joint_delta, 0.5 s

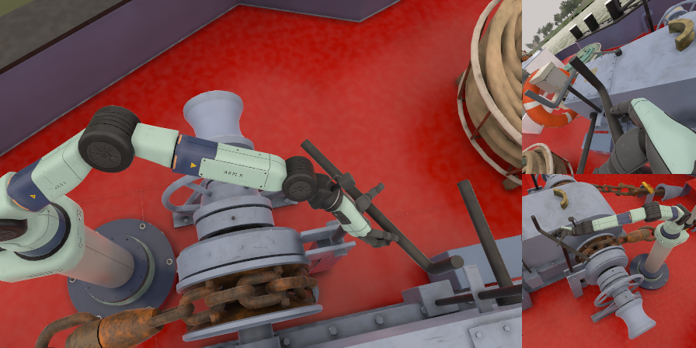R joints -4 60 -31 48 -7 21 128, 892 -185 979, 90 13 -41, 2 -96 -28, 96, tips 15 -12 123, 21 108 123, 2 109 124, -13 106 122, -28 102 104. Camera 562 -376 1865, 7 36 -93, 98 -20 0

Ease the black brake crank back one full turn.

R694534929394517479061496t500500500i501493503m504494502l500502499
